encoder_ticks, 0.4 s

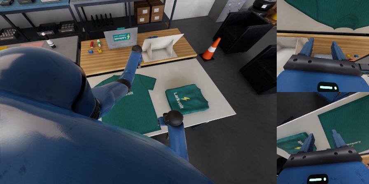R joints -40 -8 125 0 -110 3, 325 -14 237, 11 9 -99, -59 81 0, 60. L joints 17 37 60 -9 -77 20, 689 438 242, 29 25 -92, -60 80 3, 60. Torso joints 845. Base. Head 32 60. Camera 87 36 954, 42 27 -87, 53 -85 0
1597,1959,3474,2044,802,2084,60,2242,2471,2736,1946,1172,2271,60,845,0,0,2048,2412,2730

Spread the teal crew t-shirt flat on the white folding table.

1486,1979,3453,2036,816,2132,60,2266,2513,2649,1924,1251,2325,60,845,0,0,2048,2411,2730
